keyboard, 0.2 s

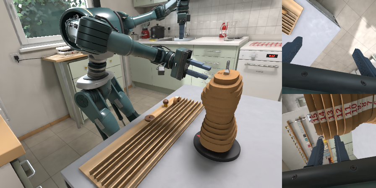R 215 177 535, 76 23 -61, -17 97 14, 24. L 239 90 1002, 0 100 0, 28 0 96, 110. Base. Camera 433, -3 41 91, 100 8 0

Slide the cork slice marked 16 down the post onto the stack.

R> a5 f21 w23 i5 j6
